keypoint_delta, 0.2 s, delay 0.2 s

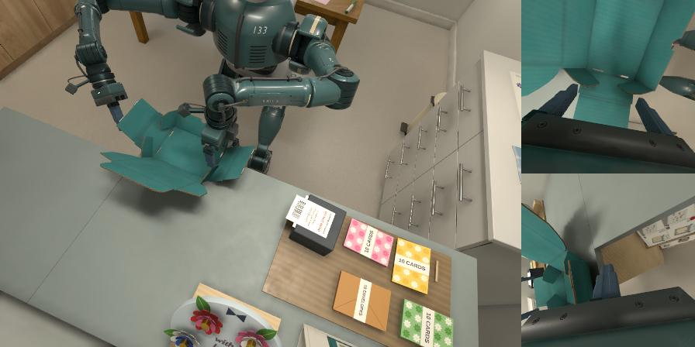R -357 695 517, 31 71 -63, -74 60 31, 0. L -48 633 418, -1 100 0, 37 1 93, 104. Base. Camera 741, 9 88 47, 99 -10 0

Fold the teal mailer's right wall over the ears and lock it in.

R500500500503498499496503502 L501500500503500499499501501 B500500500
